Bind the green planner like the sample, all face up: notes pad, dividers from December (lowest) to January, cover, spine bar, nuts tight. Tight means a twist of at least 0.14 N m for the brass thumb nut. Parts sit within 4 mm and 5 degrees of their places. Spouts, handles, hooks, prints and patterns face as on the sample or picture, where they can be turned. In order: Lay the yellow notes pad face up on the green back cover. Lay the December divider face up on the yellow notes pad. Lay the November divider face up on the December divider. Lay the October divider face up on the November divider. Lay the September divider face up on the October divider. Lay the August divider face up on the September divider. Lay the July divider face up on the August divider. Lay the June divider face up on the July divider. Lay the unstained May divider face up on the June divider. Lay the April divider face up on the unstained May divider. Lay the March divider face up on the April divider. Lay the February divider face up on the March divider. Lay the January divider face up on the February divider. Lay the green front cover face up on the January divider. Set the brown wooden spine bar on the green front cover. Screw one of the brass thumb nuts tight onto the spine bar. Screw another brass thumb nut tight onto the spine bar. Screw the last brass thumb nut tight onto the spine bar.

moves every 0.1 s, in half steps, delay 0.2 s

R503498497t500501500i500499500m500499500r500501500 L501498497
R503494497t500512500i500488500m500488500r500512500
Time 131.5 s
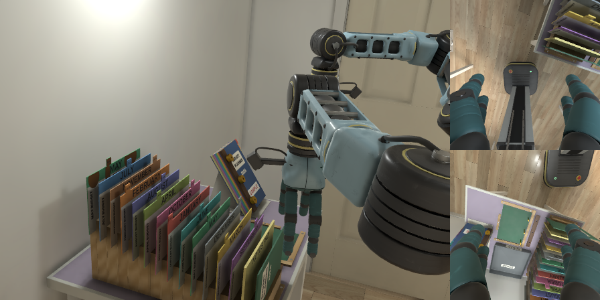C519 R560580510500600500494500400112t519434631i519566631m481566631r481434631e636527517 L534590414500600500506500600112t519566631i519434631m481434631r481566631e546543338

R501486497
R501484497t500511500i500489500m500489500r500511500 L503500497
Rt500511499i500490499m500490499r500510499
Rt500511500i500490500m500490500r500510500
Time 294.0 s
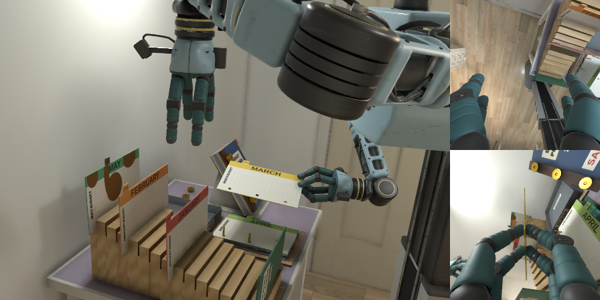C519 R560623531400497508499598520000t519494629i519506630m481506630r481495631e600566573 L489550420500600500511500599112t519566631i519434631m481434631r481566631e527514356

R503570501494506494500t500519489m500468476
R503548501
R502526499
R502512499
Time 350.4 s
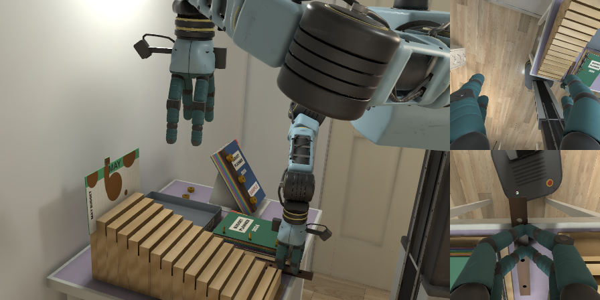C519 R549660489500600500463500407000t519496629i519505630m481506630r481496630e564576558 L489550420500600500511500599112t519566631i519434631m481434631r481566631e527514356

Rt500516493i500474486m500475486r500524486
Rt500510496i500483491m500483492r500515492
R504502501i500483491m500484492
R508502499t500518490i500471481m500472482r500527482
R516502497t500519489i500470480m500471481r500528481
R520502495t500520489i500469479m500470480r500529480
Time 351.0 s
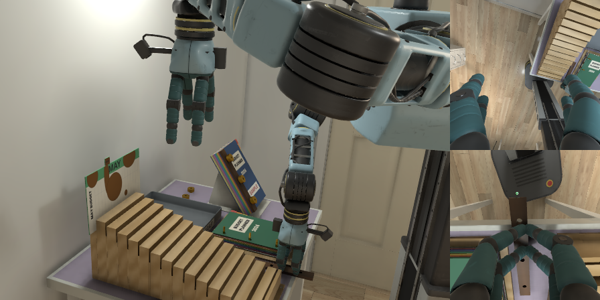C519 R550660488500600500463500407000t519496630i519506631m481507631r481496630e564576557 L489550420500600500511500599112t519566631i519434631m481434631r481566631e527514356

R520502495t500520488i500468478m500469479r500530479
R516502497i500467476m500468478r500531478
Rt500521487i500466475m500467477r500531477
R506502498i500465475r500532477
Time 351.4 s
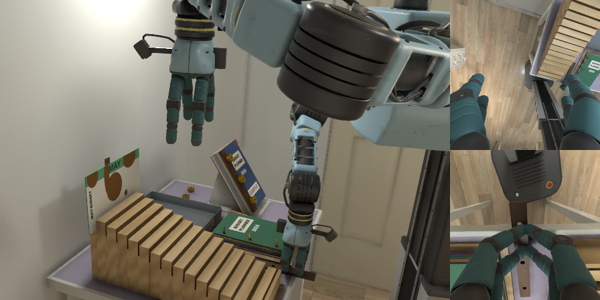C519 R552660487500600500463500407000t519496630i519506631m481507631r481497630e565576557 L489550420500600500511500599112t519566631i519434631m481434631r481566631e527514356

hold
R503502501
hold
Ri500466476r500531477
R503498501t500512493i500477485m500477486r500520487
R504494501t500492499i500501496m500500497r500496498
R506488500t500484501i500518500m500518500r500479501
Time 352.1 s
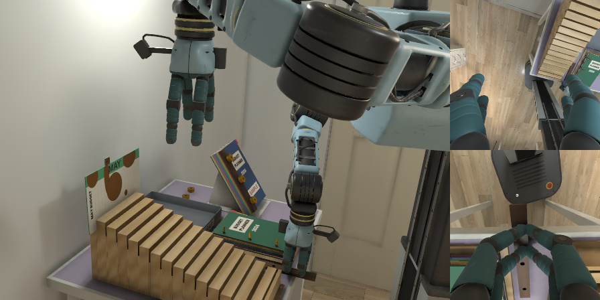C519 R553660487500600500463500407000t519496630i519506631m481507631r481497630e566577557 L489550420500600500511500599112t519566631i519434631m481434631r481566631e527514356

R511484500t500480501i500521501m500520501r500478501
R515486499500498500500t500484502
R521492499
R523496500500496500500
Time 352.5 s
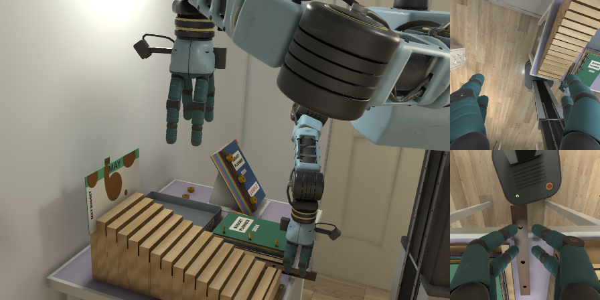C519 R554658487500600500463500407025t519479631i519520631m481521631r481479631e566576557 L489550420500600500511500599112t519566631i519434631m481434631r481566631e527514356

R525498500t500499500
R523500500500496500500
R523502500
R520506502
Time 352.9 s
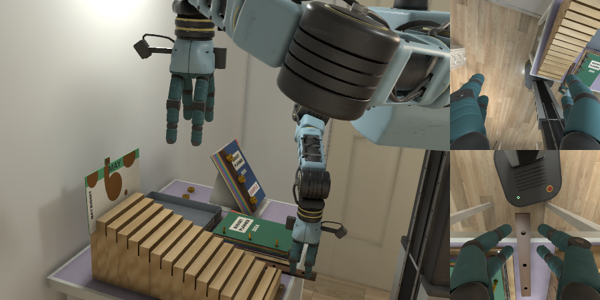C519 R558657487500600500465500406037t519474631i519526631m481526631r481474631e567576558 L489550420500600500511500599112t519566631i519434631m481434631r481566631e527514356

R515510501500498500500
R509516501
R504518501
R502520499
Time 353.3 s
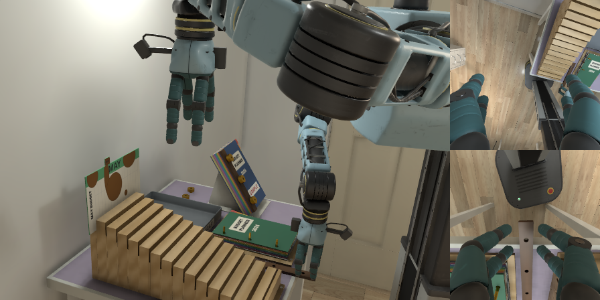C519 R561659487500600500466500406037t519474631i519526631m481526631r481474631e568577558 L489550420500600500511500599112t519566631i519434631m481434631r481566631e527514356

R500518500
R501516502
R503510501
hold
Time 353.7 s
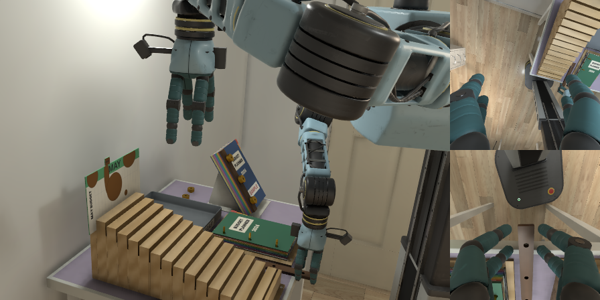C519 R561662487500600500467500406037t519474631i519526631m481526631r481474631e569578557 L489550420500600500511500599112t519566631i519434631m481434631r481566631e527514356

hold
hold
R500500500t500506500i500494500m500494500r500506500
R499500498t500513500i500488500m500488500r500512500
Ri500488500m500488500r500512500
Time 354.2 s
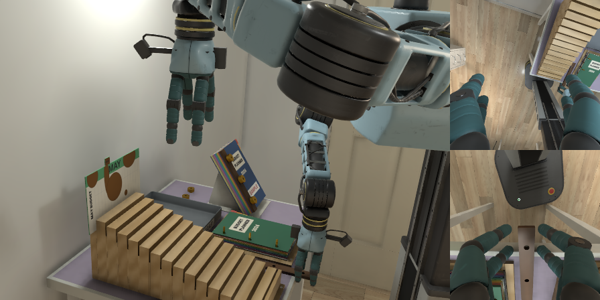C519 R561663487500600500466500406036t519474631i519526631m481526631r481474631e569578557 L489550420500600500511500599112t519566631i519434631m481434631r481566631e527514356

Rt500503499i500495499m500496499r500504499
R500500500t500505497i500491496m500492497r500507497
Rt500509495i500485493m500486494r500513494
Rt500511496i500484494m500485494r500515494
